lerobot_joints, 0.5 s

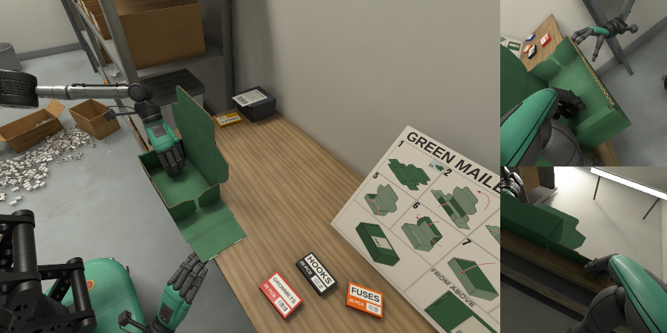R joints 14 6 26 29 139 -88 -150, 462 -264 727, 91 37 -18, 17 6 98, 96, tips 15 -12 123, 21 106 124, 4 106 126, -12 107 121, -28 104 102. L joints 52 24 -53 70 80 -70 -62, 521 54 818, 1 1 -100, -1 100 1, 80, tips 15 1 124, 21 -94 125, 4 -94 125, -13 -94 122, -27 -95 107. Torso joints 288. Base. Camera 419 -568 1394, 40 58 -72, 83 -56 1
{"right_j1.pos": 14.1, "right_j2.pos": 6.3, "right_j3.pos": 25.9, "right_j4.pos": 29.1, "right_j5.pos": 138.8, "right_j6.pos": -88.3, "right_j7.pos": -149.8, "right_grip.pos": 100, "right_thumb_x.pos": 15.0, "right_thumb_y.pos": -12.5, "right_thumb_z.pos": 122.8, "right_index_x.pos": 20.9, "right_index_y.pos": 105.9, "right_index_z.pos": 124.1, "right_middle_x.pos": 3.7, "right_middle_y.pos": 106.4, "right_middle_z.pos": 125.5, "right_ring_x.pos": -12.4, "right_ring_y.pos": 106.9, "right_ring_z.pos": 121.3, "right_little_x.pos": -28.1, "right_little_y.pos": 104.1, "right_little_z.pos": 102.4, "left_j1.pos": 51.9, "left_j2.pos": 23.6, "left_j3.pos": -53.0, "left_j4.pos": 69.9, "left_j5.pos": 79.9, "left_j6.pos": -70.4, "left_j7.pos": -61.9, "left_grip.pos": 84, "left_thumb_x.pos": 15.2, "left_thumb_y.pos": 1.1, "left_thumb_z.pos": 123.8, "left_index_x.pos": 21.3, "left_index_y.pos": -94.4, "left_index_z.pos": 124.8, "left_middle_x.pos": 4.1, "left_middle_y.pos": -94.4, "left_middle_z.pos": 125.1, "left_ring_x.pos": -12.8, "left_ring_y.pos": -94.5, "left_ring_z.pos": 121.8, "left_little_x.pos": -27.3, "left_little_y.pos": -95.3, "left_little_z.pos": 106.9, "t1.pos": 287.7, "forward.pos": 0.0, "left.pos": 0.0, "turn_left.pos": 0.0}

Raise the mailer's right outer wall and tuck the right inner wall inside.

{"right_j1.pos": 15.5, "right_j2.pos": 6.7, "right_j3.pos": 25.8, "right_j4.pos": 27.4, "right_j5.pos": 138.4, "right_j6.pos": -87.7, "right_j7.pos": -150.0, "right_grip.pos": 100, "right_thumb_x.pos": 15.0, "right_thumb_y.pos": -12.6, "right_thumb_z.pos": 122.7, "right_index_x.pos": 21.5, "right_index_y.pos": 105.5, "right_index_z.pos": 124.3, "right_middle_x.pos": 3.7, "right_middle_y.pos": 106.6, "right_middle_z.pos": 125.5, "right_ring_x.pos": -12.9, "right_ring_y.pos": 106.2, "right_ring_z.pos": 121.7, "right_little_x.pos": -28.3, "right_little_y.pos": 104.1, "right_little_z.pos": 102.8, "left_j1.pos": 52.3, "left_j2.pos": 22.5, "left_j3.pos": -54.2, "left_j4.pos": 67.9, "left_j5.pos": 78.5, "left_j6.pos": -70.4, "left_j7.pos": -61.5, "left_grip.pos": 90, "left_thumb_x.pos": 15.3, "left_thumb_y.pos": 1.1, "left_thumb_z.pos": 123.8, "left_index_x.pos": 21.3, "left_index_y.pos": -94.4, "left_index_z.pos": 124.9, "left_middle_x.pos": 2.1, "left_middle_y.pos": -105.4, "left_middle_z.pos": 126.4, "left_ring_x.pos": -12.7, "left_ring_y.pos": -94.1, "left_ring_z.pos": 121.7, "left_little_x.pos": -27.2, "left_little_y.pos": -94.9, "left_little_z.pos": 106.9, "t1.pos": 287.2, "forward.pos": 0.0, "left.pos": 0.0, "turn_left.pos": 0.0}
